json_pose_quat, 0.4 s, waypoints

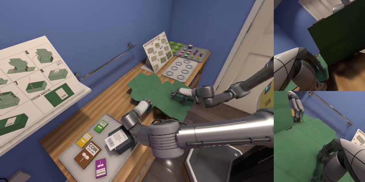R 516 -46 22, 29 2 -96, 96 3 29, 53, tips 13 17 134, 25 86 135, 7 85 135, -12 87 132. L 649 164 46, 12 -57 -81, 6 82 -57, 37, tips 14 -24 134, 24 -77 135, 6 -78 135, -11 -78 131. Base. Camera 346 639 762, 46 -55 -69, -80 -60 -5
{"right": {"position": [0.516, -0.046, 0.022], "rotation": [0.099, 0.688, 0.710, 0.111], "gripper": 0.053, "thumb": [0.013, 0.017, 0.134], "index": [0.025, 0.086, 0.135], "middle": [0.007, 0.085, 0.135], "ring": [-0.012, 0.087, 0.132]}, "left": {"position": [0.649, 0.164, 0.046], "rotation": [0.068, 0.010, 0.951, -0.301], "gripper": 0.037, "thumb": [0.014, -0.024, 0.134], "index": [0.024, -0.077, 0.135], "middle": [0.006, -0.078, 0.135], "ring": [-0.011, -0.078, 0.131]}, "base": [0.000, 0.000, 0.000]}

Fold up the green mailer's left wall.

{"right": {"position": [0.518, -0.046, 0.016], "rotation": [0.102, 0.688, 0.710, 0.112], "gripper": 0.056, "thumb": [0.013, 0.015, 0.134], "index": [0.025, 0.086, 0.136], "middle": [0.006, 0.087, 0.136]}, "left": {"position": [0.649, 0.164, 0.047], "rotation": [0.068, 0.010, 0.952, -0.297], "thumb": [0.014, -0.025, 0.134], "middle": [0.006, -0.078, 0.136]}}
